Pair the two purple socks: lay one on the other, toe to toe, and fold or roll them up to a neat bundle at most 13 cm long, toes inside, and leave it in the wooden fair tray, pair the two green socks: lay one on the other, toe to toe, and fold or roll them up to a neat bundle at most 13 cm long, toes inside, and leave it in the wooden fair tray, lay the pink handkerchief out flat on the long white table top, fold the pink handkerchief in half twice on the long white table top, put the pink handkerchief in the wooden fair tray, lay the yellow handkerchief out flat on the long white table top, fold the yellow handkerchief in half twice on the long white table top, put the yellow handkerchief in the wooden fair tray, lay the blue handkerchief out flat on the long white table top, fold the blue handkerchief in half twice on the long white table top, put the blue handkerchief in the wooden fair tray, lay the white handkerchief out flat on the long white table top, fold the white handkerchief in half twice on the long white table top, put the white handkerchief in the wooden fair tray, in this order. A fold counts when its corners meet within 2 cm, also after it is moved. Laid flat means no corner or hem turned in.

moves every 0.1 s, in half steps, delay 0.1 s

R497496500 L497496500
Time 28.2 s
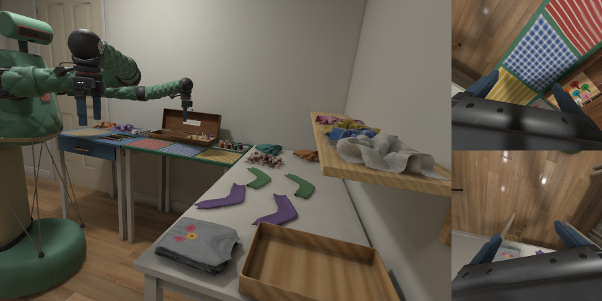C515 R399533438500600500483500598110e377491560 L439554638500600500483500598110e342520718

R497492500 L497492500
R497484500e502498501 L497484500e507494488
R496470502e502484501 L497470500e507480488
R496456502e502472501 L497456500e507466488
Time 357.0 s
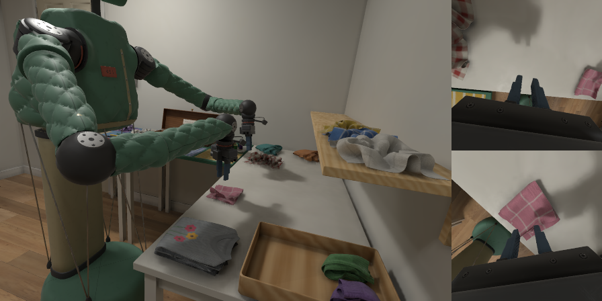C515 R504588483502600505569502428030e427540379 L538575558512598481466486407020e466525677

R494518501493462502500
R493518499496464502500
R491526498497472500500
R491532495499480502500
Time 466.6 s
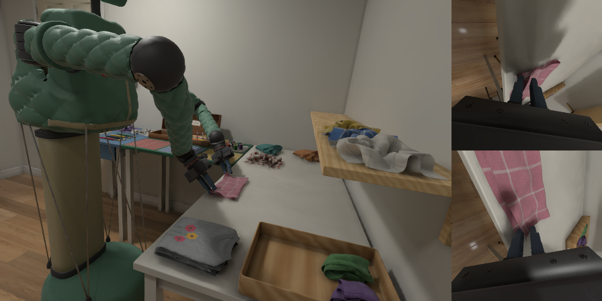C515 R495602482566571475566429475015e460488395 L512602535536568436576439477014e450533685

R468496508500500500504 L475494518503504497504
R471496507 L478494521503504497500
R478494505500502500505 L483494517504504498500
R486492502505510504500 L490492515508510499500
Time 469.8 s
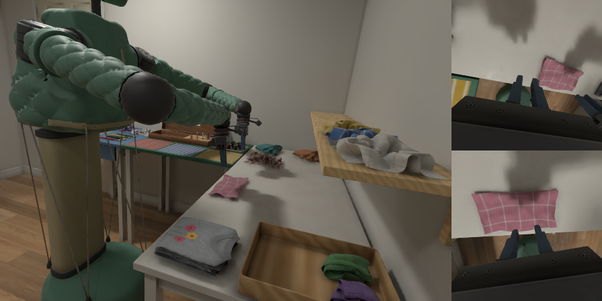C515 R506580504514599490483493402033e454509393 L531575560507594468478470407018e465506686

R519492515511526499500 L526486506508522491500
R512494510508518499500 L517490504505514494500
hold
hold
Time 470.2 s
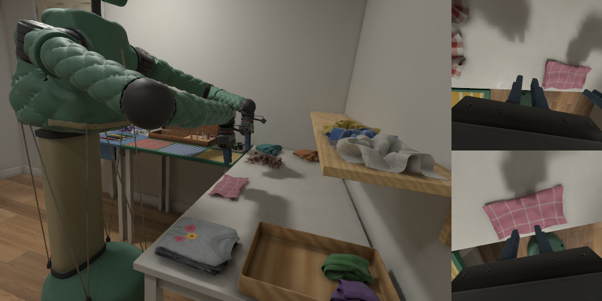C515 R510579507513599495468500405033e454510394 L536573561508595471465476410018e466506685

L496496499
hold
hold
hold
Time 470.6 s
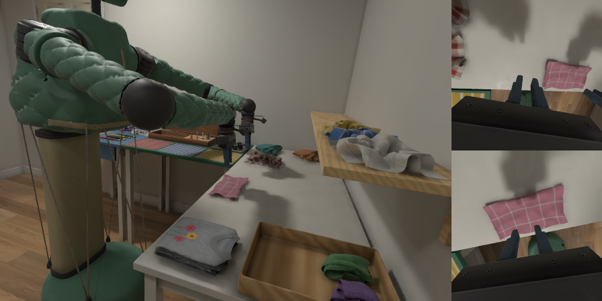C515 R510579507513599495468500405033e454510394 L536573561508595471465476410018e466506685

R497496500 L496496499
hold
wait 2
R513514526500498503500
R529534554501496506500
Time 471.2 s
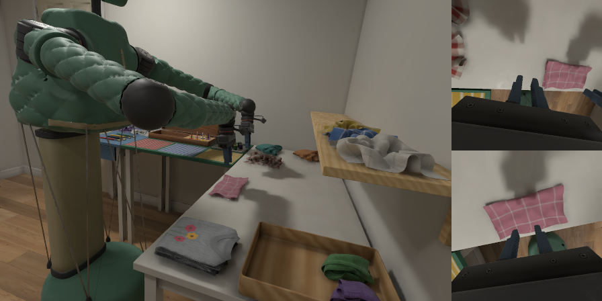C515 R510579507513599495468500405033e454510394 L536573561508595471465476410018e466505685

R533544568501494508500
R531540561502494507500
R524538550501496506500
R519538543501496506500
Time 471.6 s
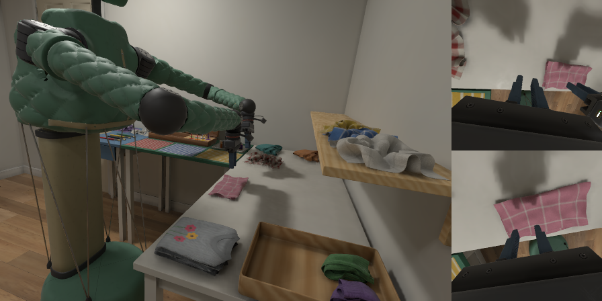C515 R517589521507600497472499404033e461517410 L536573562508595471465475410018e466505685

R515538538502496507500
R514540537502498507500
R512540530502498507500
R508536522502498504500
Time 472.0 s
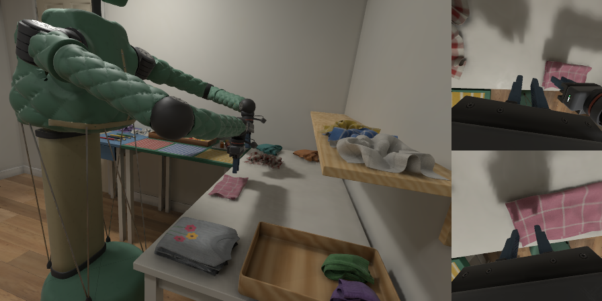C515 R521598529501600497474498403033e464522420 L536573561508595471465476410018e466505685

R502534510
R497528503
R497514497500500500500
hold
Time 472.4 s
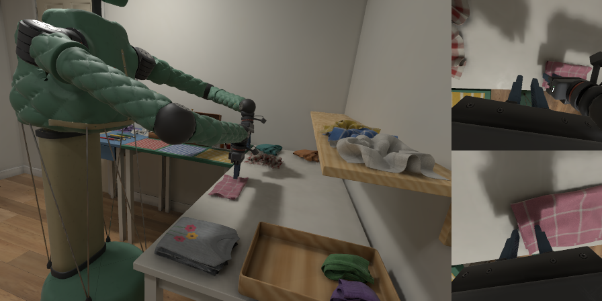C515 R522604531500600498475498403033e464525422 L536573562508595471465476410018e466506685

hold
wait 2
R498500499
R498502499
R497504500
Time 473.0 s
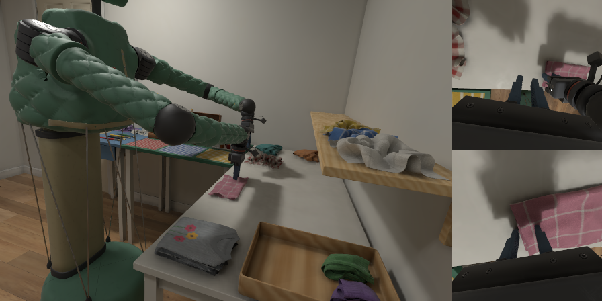C515 R522605531500600498475498403033e463526422 L536573562508595471465476410018e466505685

R497502500
R497502500
R498502499
R497504497
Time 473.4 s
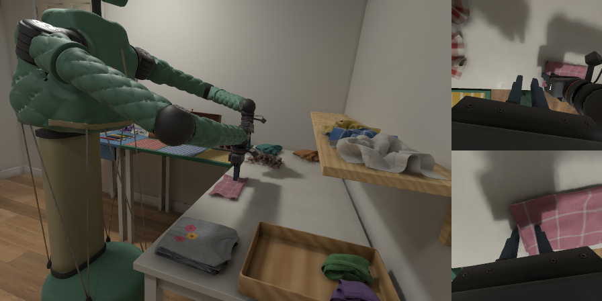C515 R522606531500600498475498403033e463526423 L536573561508595471465476410018e466505685

hold
hold
R497504497502500501496
R496504492
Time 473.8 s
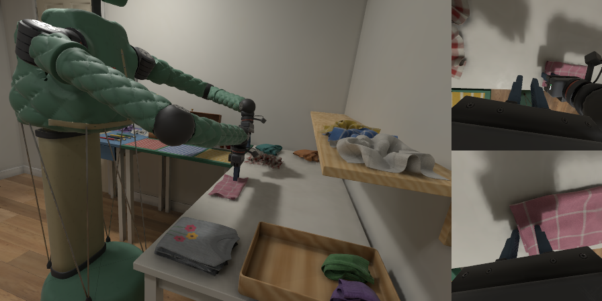C515 R522606531499600498475498403031e463526423 L536573561508595471465476410018e466506685

R496504489501500498491
R494502488
R493502489500500500493
R494502488
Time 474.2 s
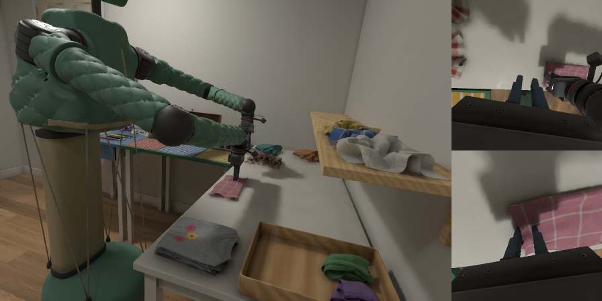C515 R521606529500600498475498403016e463526421 L536573561508595471465476410018e466506685

R495504491500500500495
R495502491
R496502492500500500496
hold
